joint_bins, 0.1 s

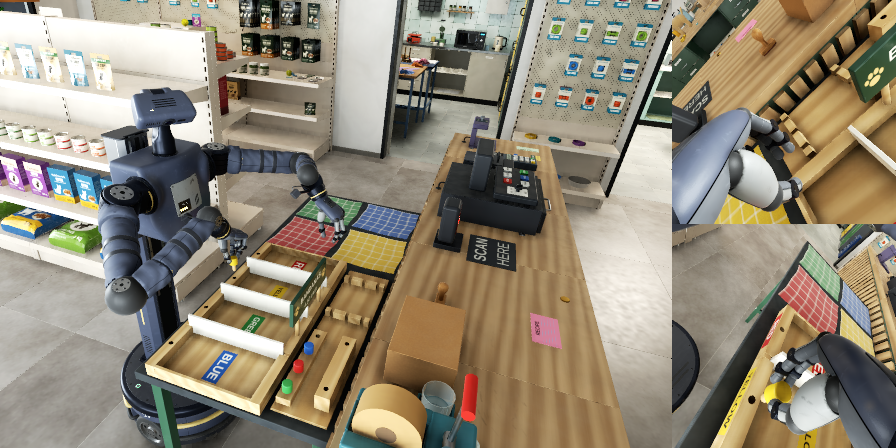R joints 67 45 -69 138 81 -68 -4, 317 -42 123, 6 -1 -100, -3 100 -1, 17, tips 14 28 124, 25 58 125, 5 63 125, -10 43 56, -22 42 51. L joints 80 42 -70 106 57 -83 53, 583 149 178, -1 0 -100, -99 12 1, 30, tips 15 -24 125, 24 -69 126, 6 -69 126, -10 -40 66, -21 -39 60. Torso joints 633. Base. Camera 1057 -1026 929, -31 82 -49, 92 39 5

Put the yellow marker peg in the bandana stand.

125 128 126 128 124 130 127 6 128 128 128 128 128 128 128 128 128 128 128 128 128 128 128 128 128 128 128 128 128 128 78 128 128 128 128 128 128 128 128 128 128 128 128 128 128 128 128 128 128 128
